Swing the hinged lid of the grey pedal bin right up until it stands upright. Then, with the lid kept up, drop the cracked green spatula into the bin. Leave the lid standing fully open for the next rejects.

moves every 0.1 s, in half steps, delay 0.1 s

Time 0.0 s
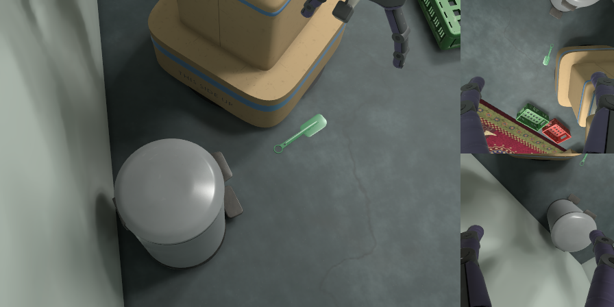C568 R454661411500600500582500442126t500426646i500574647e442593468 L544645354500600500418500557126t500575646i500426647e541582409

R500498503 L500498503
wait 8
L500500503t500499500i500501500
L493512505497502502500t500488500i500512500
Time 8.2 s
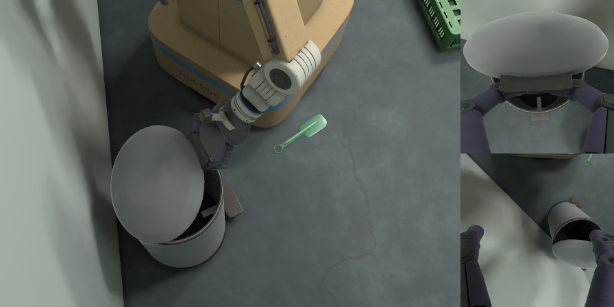C568 R454683411500600500582500443126t500426646i500574647e436615463 L480730343437572471458500591022t500520630i500481631e508636391

L440428474493506515500e502480513
L436434471495506513500e501488509
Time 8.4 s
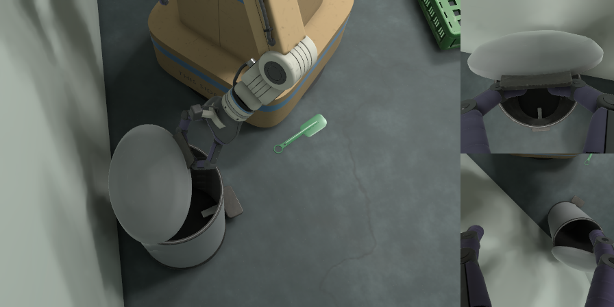C568 R454683411500600500582500443126t500426646i500574647e435615463 L474722340433568471460500592022t500520630i500481631e509633393

L429438469495506513500e501494504
L428446467494504512500e500502497
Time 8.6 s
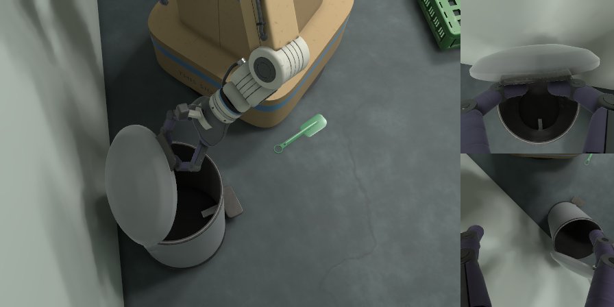C568 R454683411500600500582500443126t500426646i500574647e435615463 L466716337429564472463499593022t500520630i500481631e509632394

L424454465494504512500
L422460465494504512500
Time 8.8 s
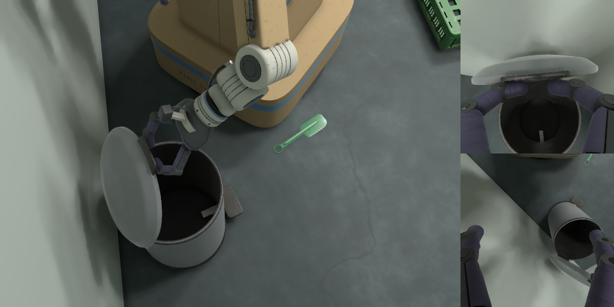C568 R454683411500600500582500443126t500426646i500574647e435615463 L458711333426561472464500593021t500520630i500482630e509632394

L425468467497504510500
L433476471497502507500
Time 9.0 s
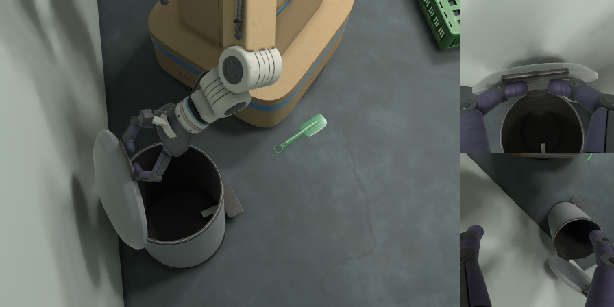C568 R454683411500600500582500443126t500426646i500574647e435615463 L450707329423558472466499594021t500520630i500482630e508634392

L443484474i500499500
L452488480498500504500
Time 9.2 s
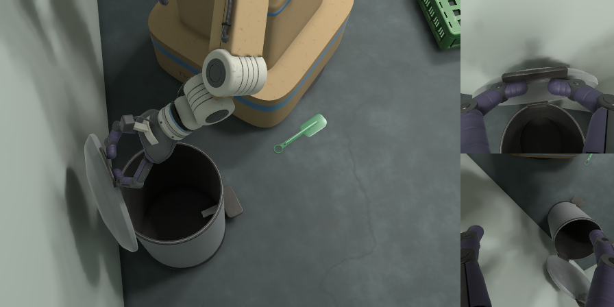C568 R454683411500600500582500443126t500426646i500574647e435615463 L443706326423557473466499594021t500520630i500482630e508637391

L465492485
L479496490e493526493
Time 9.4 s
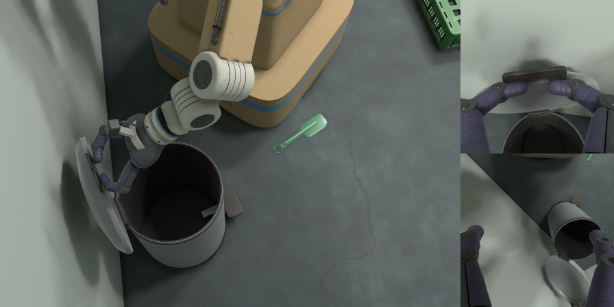C568 R454683411500600500582500443126t500426646i500574647e435615463 L439705324422556473466499594022t500520630i500481630e508639390

L490496497e493518497
hold
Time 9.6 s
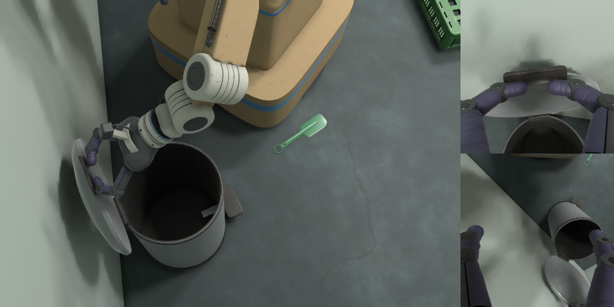C568 R454683411500600500582500443126t500426646i500574647e435615463 L438705323422556472466499594022t500520630i500481630e507640390

hold
L501496502
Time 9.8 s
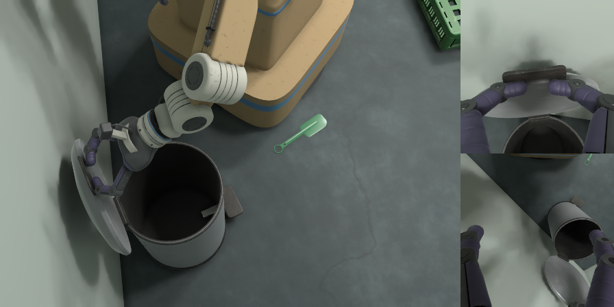C568 R454683411500600500582500443126t500426646i500574647e435615463 L438705323422556472466499594022t500520630i500481630e507640390

hold
L497498500499500498500
L493496497
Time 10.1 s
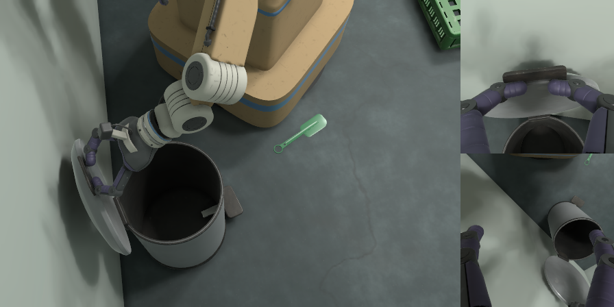C568 R454683411500600500582500443126t500426646i500574647e435615463 L438705323422556472466500594022t500520630i500481630e507640390

L490496497
L490496497
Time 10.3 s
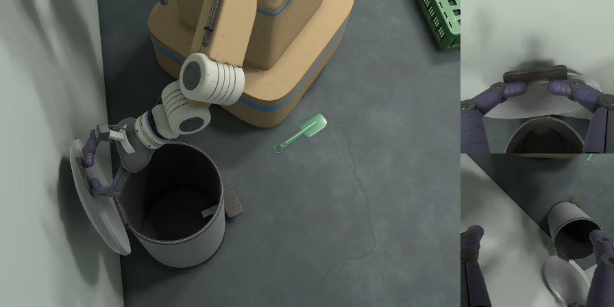C568 R454683411500600500582500443126t500426646i500574647e435615463 L437705322422556472466500594022t500520630i500481630e507641389

L490496497
L490496497
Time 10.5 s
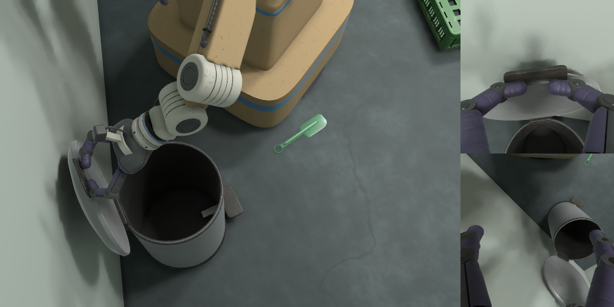C568 R454683411500600500582500443126t500426646i500574647e435615463 L435705321422556472466500594022t500520630i500481630e507642389

L490496497
L490496497
